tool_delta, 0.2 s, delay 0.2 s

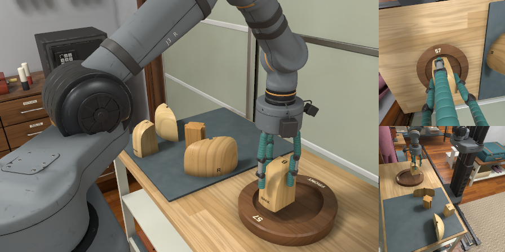R 179 474 668, -1 100 0, -91 -1 42, 63. Base. Camera 612, -2 44 90, 100 5 0

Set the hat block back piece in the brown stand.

R500500505500500500490
